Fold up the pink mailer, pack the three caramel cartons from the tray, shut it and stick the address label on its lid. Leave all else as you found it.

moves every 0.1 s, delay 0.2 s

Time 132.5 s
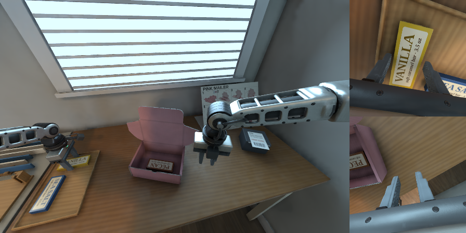C537 R532600313500600501599500484030e596521290 L377634332499600500527500404062e383542270

L500500500
L500500500500500500487
hold
hold
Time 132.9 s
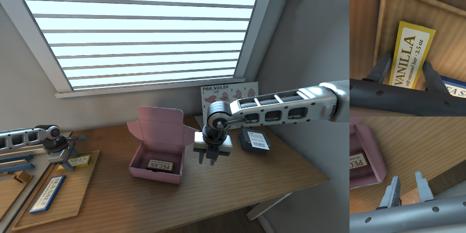C537 R532600313500600501599500484030e596521290 L377636332499600501527501404062e383543271

hold
L500487500
L500465500
L500462500
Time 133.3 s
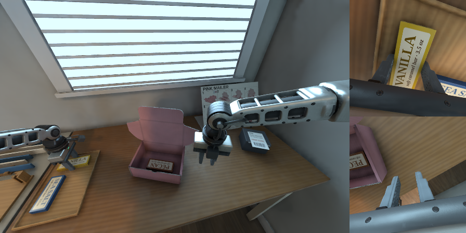C537 R532600313500600501599500484030e596521290 L377635332499600500527500404051e383543271

L500480499
hold
L500500501
hold
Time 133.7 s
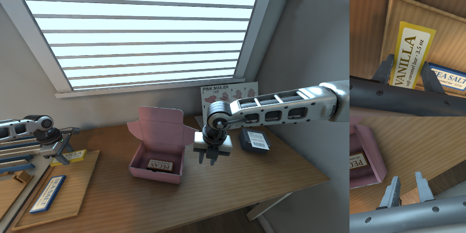C537 R532600313500600501599500484030e596521290 L377624332499600501527501404051e380539266

L511493500500503500500
L530482500500507500500
L544475500500509500500
Re499500500 L549476499500509500500e500490501
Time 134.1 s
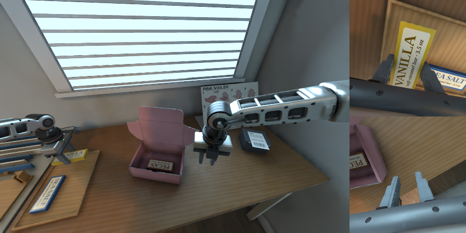C537 R532600313500600501599500484030e596521290 L380622332499600501524501403051e380538266

L551482499500509500500
L552488500499510500500
L553494501499510499500
L555498500500509499500
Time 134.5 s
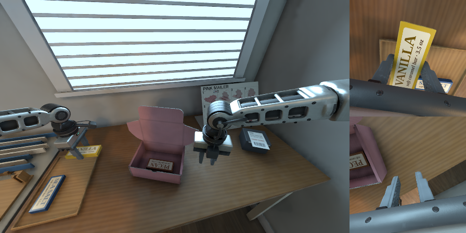C537 R532600313500600501599500484030e596520290 L402612332499600501510501400051e380534266

Re499500500 L555500500500509500500e515496524
L554500500500509500500e519497528
L554499501500508499500e521497527
L554500500500507499500
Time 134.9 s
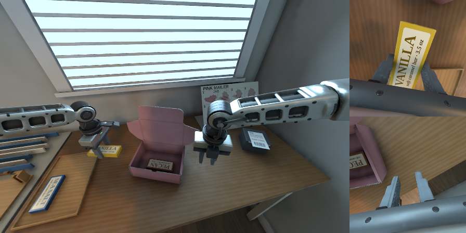C537 R532600313500600501599500484030e596520290 L427611332499600500495500400051e385533275

L554500499500505500500
L554500498500504500500
L554500497
L554500497e535499525
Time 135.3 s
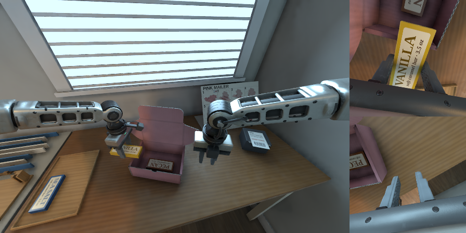C537 R532599313500600501599500484030e596520290 L451611332499600500486500401051e396532288

L554501496
L553503496
L542516497
L523536499
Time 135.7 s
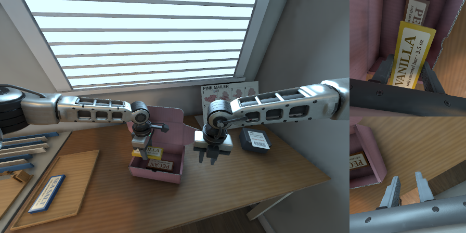C537 R532599313500600501599500484030e596520290 L475611330499600500485500401051e411533299

L507545500
L501541500e509519501
L499528500
L499512500
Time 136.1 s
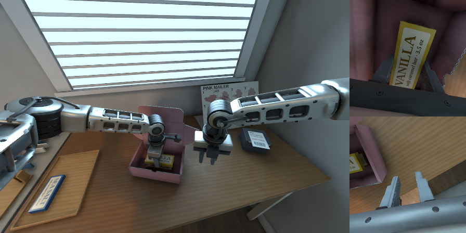C537 R532599313500600501599500484030e596520290 L484626330499600500485500401051e423541304

hold
hold
L499501500500500500511
hold
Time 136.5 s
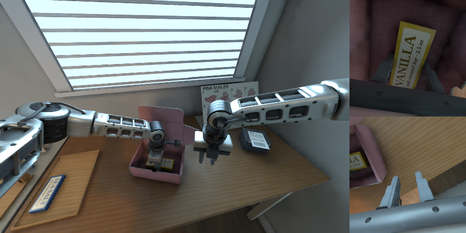C537 R532600313500600501599500484030e596520290 L484631330500600501485500401051e425545304

hold
hold
L500487499
L500464498
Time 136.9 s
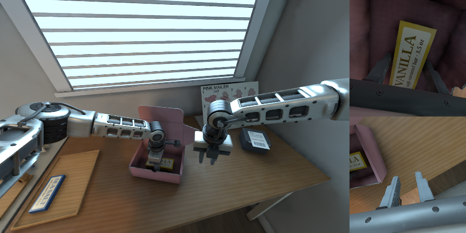C537 R532600313500600501599500484030e596520290 L484632330500600500485500401062e425545304

L494452497
L483455498
L468469500e470480488
L455485502e464488481
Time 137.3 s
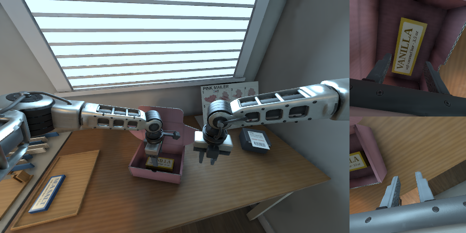C537 R532600313500600501599500484030e596520290 L482616329500600501485501401062e420538303

L447496502499501500500e463494478
L445499501499503500500
L446499498500506500500
L446500494500510500500
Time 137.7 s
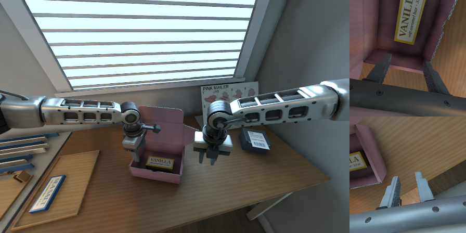C537 R532600313500600501599500484030e596520290 L461611330500600500483500401062e405533295

L446501490500514501500
L448502485500519501500
L449503482500522500500
L449503481500523500500
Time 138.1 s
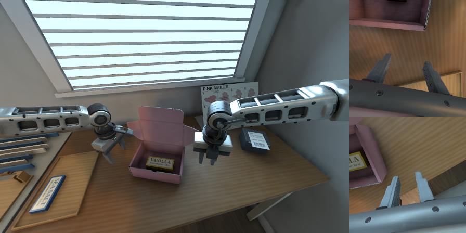C537 R532600313500600501599500484030e596520290 L437611326500600500466500406062e389533281

L449503480500524501500
L449503480500524501500
L450503480499524500500
L449503480499524500500
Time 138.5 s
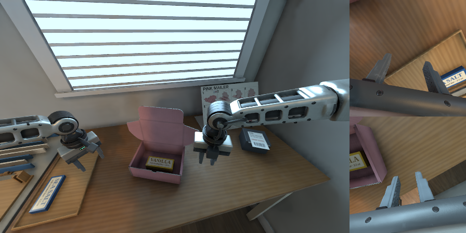C537 R532600313500600501599500484030e596520290 L415612317500600501435501424062e378534262

L449503480500524501500
L450503480500524501500
L449503480500524500500e498505468
L449503480500524500500e500506471
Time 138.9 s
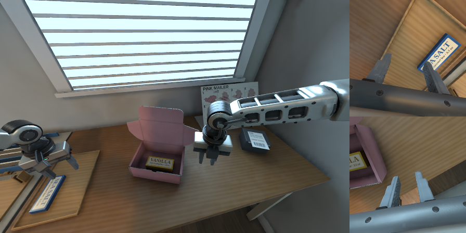C537 R532600313500600501599500484030e596520290 L392613308500600500412500452062e373535244

L461502485500519501500e501506481
L482501493500509501500e500502493
hold
hold
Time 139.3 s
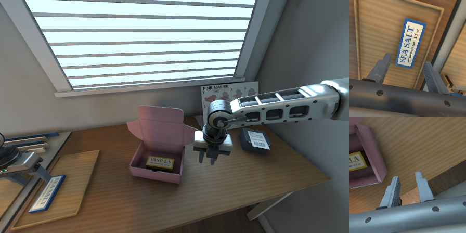C537 R532599313500600501599500484030e596520290 L373614301500600501402500480062e373537232

L501500501500500500500
L501509499
L501526495
L501539494
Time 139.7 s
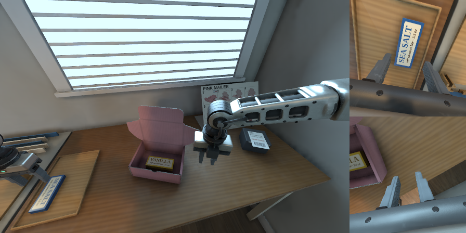C537 R532600313500600501599500484030e596520290 L373614301500600501402500480062e373537232

L501542496
L501534498
L500521499
L500510500
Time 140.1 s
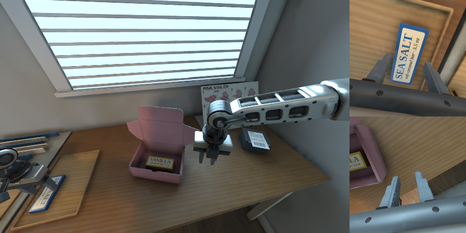C537 R532600313500600501599500484030e596520290 L374631299500600500402500480062e373537237

hold
L500501500
L500500500500500500487
hold
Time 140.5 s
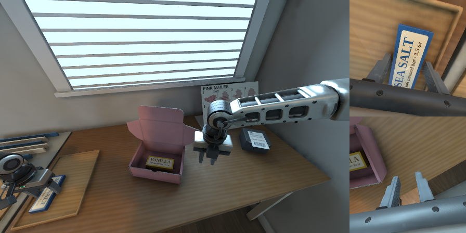C537 R532600313500600501599500484030e596520290 L374635299500600500402500480062e373537241

hold
hold
L500496500
L500476500
L500459500
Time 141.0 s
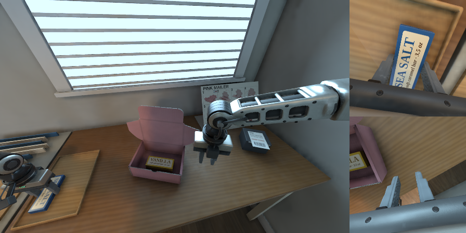C537 R532600313500600501599500484030e596520290 L374635299500600500402500480051e373537241

L500470500
L500490500
hold
hold
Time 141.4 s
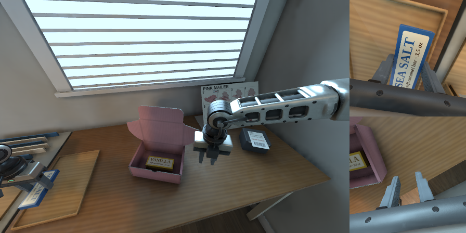C537 R532600313500600501599500484030e596520290 L374623299500600501402500480051e373536234

L518489508500490500500
L537479516500480500500
L544477520500477500500
L544479520500476500500
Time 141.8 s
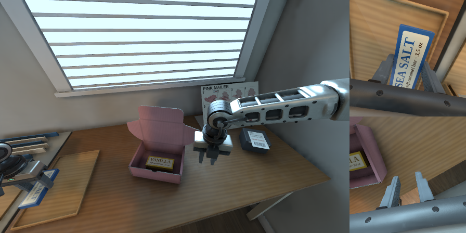C537 R532600313500600501599500484030e596520290 L377621300500600500403500474051e373536234

L545483520500476499500
L546488521500477499500
L547494521500478500500
L548498521500479500500
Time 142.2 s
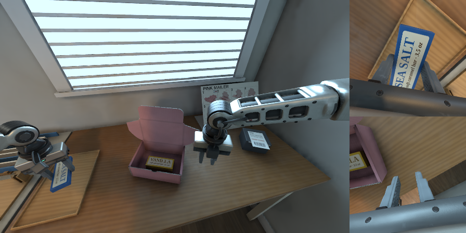C537 R532600313500600501599500484030e596520290 L396612309500600500419500442051e373535244

L548500521500479500500e514496544
L547500522500479499500e517496544
L547499522500479499500e522497542
L548499521500479500500
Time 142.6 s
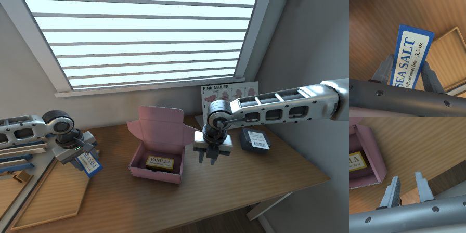C537 R532600313500600501599500484030e596520290 L418611318499600500442500419051e378534262

L549499519500481500500
L549500515500483500500
L550500511500487500500
L551500507501491499500e532500530
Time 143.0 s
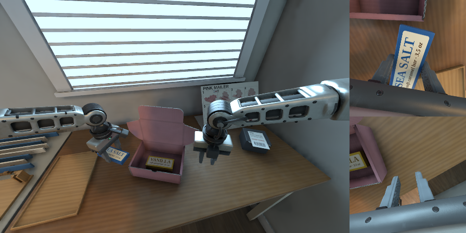C537 R532600313500600501599500484030e596520290 L439610328500600500469500405051e389534280

L551499502501495499500e533498527
L551499499500498500500
L552500497
L550503497
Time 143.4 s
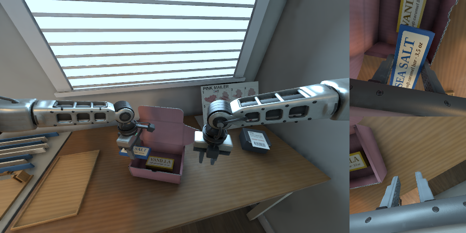C537 R532600313500600501599500484030e596520290 L462610331500600500483500401051e403534294

L538517497
L524533498
L511537499e515518504
L503532500e508514501
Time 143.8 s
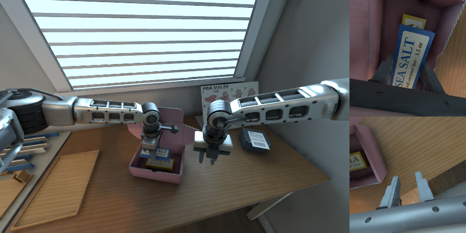C537 R532600313500600501599500484030e596520290 L482614330500600500484500401051e419537303

L500518500e503508500
L499505500
hold
hold
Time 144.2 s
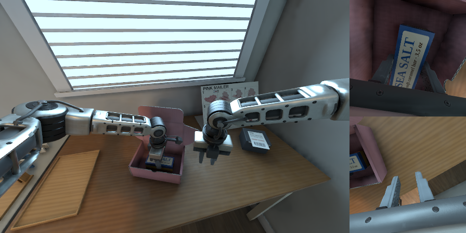C537 R532600313500600501599500484030e596520290 L486627330500600500484500401051e424544304

hold
hold
hold
L500499499
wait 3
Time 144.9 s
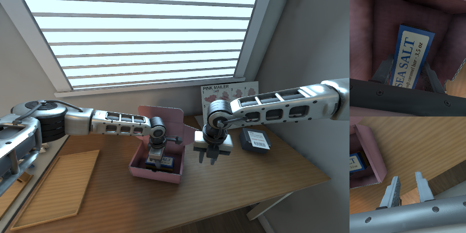C537 R532599313500600501599500484030e596520290 L485627329500600500484500401051e424544304

R499495499497514504500 L500500500500500500511
R498489499494528507500 L500496500
R498488499494532508500 L499477498
R497488499494532508500 L497459497500500499495
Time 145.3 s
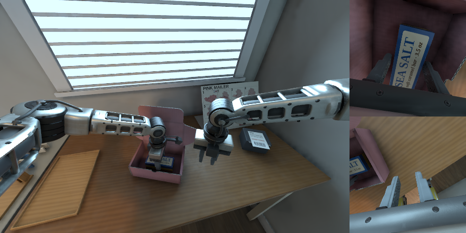C537 R531598312496600499595503469030e597520289 L485626329500600500484500401062e424544304

R497487500493532508500 L486455499500500497500
R498487502493532508500 L473461502499500496493
R499488506494532508500e512497490 L463470505498500494500e461485480
R500487511494532508500 L458476507498500492493e460489475
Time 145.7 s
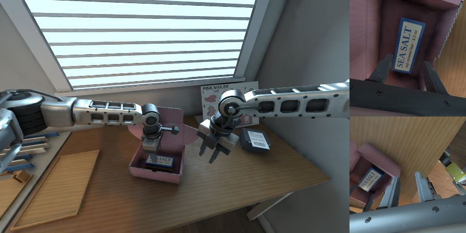C537 R530592313482598494568508427030e602521286 L481610329503600500484501401051e417537302

R502487521494532508500 L456478508498500491500
R505487532494531508500 L456478507498500492493
R507487543495529508500 L456478508498500492500
R508490549495525507500 L456478510498500492494
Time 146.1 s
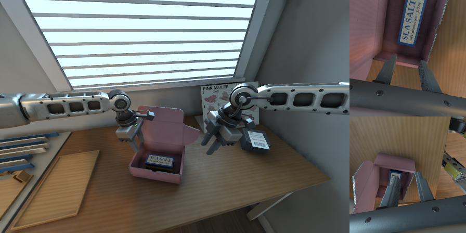C537 R531587320468595497524506403030e607520282 L462599332515599497484500401037e400532291

R503502544496520505500 L459478516498500491500
R497513535497515503500e485505513 L466478525498500491500
R497512519499508502500e490502508 L478480535498500491500
R499505506e498502502 L491484543498500491500e522497524
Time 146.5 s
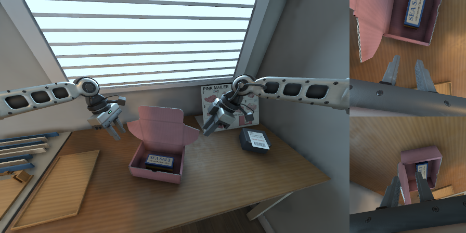C537 R533585339459591503488499401030e605523284 L444589338528596495484499401031e389532280

L503498538498500493500
L510511529499500495500
L508512516
hold
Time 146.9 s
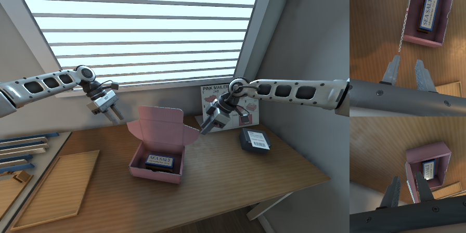C537 R532587342458590505484498401030e602524287 L441585354540591492484498401031e396532288

hold
hold
R493515501 L505516499
R486528502 L511530498499499500500
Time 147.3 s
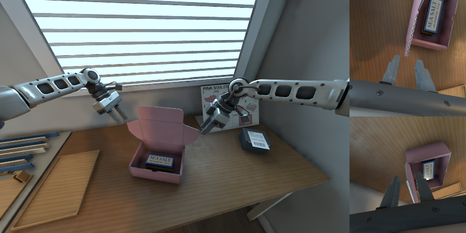C537 R532587342458591505484498401030e602524287 L442587357541591492484498401031e400534292

R487525502 L510527499
R493514501 L506515500
R497506500 L503506499
R500501500500501500470 L501501499501500500469
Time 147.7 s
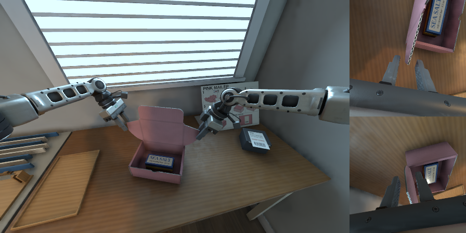C537 R528596343458591505484498401030e599528289 L446597356541591491484497401031e402538292

R500500500 L500500500
R500500500500500500500 L500499500500500500500
hold
R500500499500501500500 L500500499500499500500
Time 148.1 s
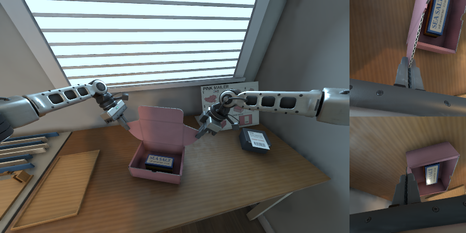C537 R527597343458591505483498401002e599529290 L446598356541591492485498401002e401538292

R498500494500510500500 L500499494500490500500e488495491
R497500490500519499500 L500499489500481500500e478493481
R495500488500523499500 L501499487500477500500
R494500488499523500500 L502499487500477500500
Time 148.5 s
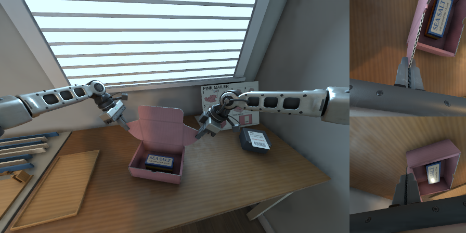C537 R527597341459591510473499404002e600527289 L446597354542591497495499400002e399537290

R493500488499523500500 L503499487500477500500
R492500489500524499500e489478503 L504500488500476500500
R491500490500524499500e485479505 L505500488500476500500
R490500491499523499500 L506500489500477500500
